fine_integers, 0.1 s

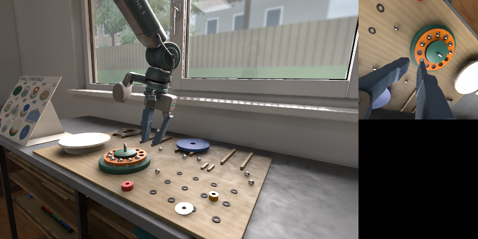R 511 -151 82, 0 20 -98, 0 98 20, 22. Camera 14 -411 251, 94 30 -19, 31 -95 3
51109,-15139,8154,45,-31244,-3151,2220

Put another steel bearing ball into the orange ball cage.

53523,-19759,6799,-1732,-31249,-3723,2220
